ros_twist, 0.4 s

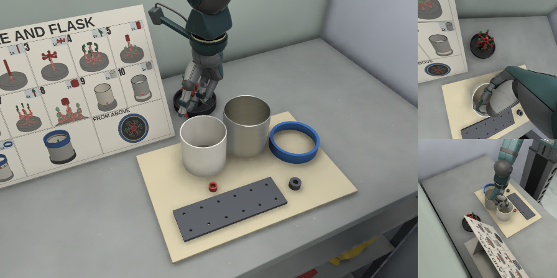R 585 228 138, -26 54 -80, 38 -71 -60, 3, tips 21 21 124, 20 40 114, 5 40 64. Base. Camera 131 447 573, 61 -34 -72, -50 -87 -1

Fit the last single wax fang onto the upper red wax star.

twist: {linear: {x: 0.205, y: -0.147, z: -0.020}, angular: {x: 0.00, y: 0.00, z: -0.25}}
gripper: {position: 0.002}
thumb: {thumb_x: 0.000, thumb_y: 0.000, thumb_z: 0.000}
index: {index_x: 0.000, index_y: 0.000, index_z: 0.000}
middle: {middle_x: 0.000, middle_y: 0.000, middle_z: 0.000}
cmd_vel: {linear: {x: 0.000, y: 0.000}, angular: {z: 0.000}}
